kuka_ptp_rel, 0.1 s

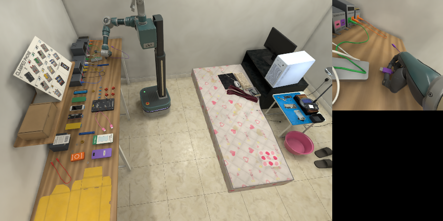R joints 87 27 -127 94 -107 102 7, 485 -229 13, 16 -28 -95, -34 -92 21, 4, tips 18 33 106, 18 60 108, 6 45 62, -10 43 56, -22 42 51. Torso joints 698. Base. Camera 262 1647 1305, -15 -58 -80, -97 26 -1

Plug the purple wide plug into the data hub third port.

PTP_REL {A1 -0.51, A2 1.67, A3 0.84, A4 1.49, A5 -1.83, A6 -1.54, A7 -0.54}
GRIP(0.0)
